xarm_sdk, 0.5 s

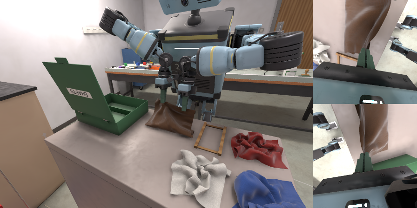R 327 -84 101, 20 0 -98, 98 0 20, 2. L 346 41 90, 20 0 -98, -98 0 -20, 2. Base. Camera 946 226 420, -78 -44 -44, -47 88 -5
right.set_servo_cartesian([326.5, -84.1, 100.8, 168.5, -0.3, 89.9])
right.set_gripper_position(16)
left.set_servo_cartesian([345.7, 40.7, 89.5, -168.3, -0.1, -90.3])
left.set_gripper_position(16)
base.move(0.0, 0.0, 0.0)

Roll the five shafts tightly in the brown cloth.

right.set_servo_cartesian([302.8, -83.6, 55.8, 165.9, -0.1, 89.9])
right.set_gripper_position(27)
left.set_servo_cartesian([324.8, 40.9, 52.2, -165.4, -0.2, -90.2])
left.set_gripper_position(15)
base.move(-0.1, 0.0, 0.0)
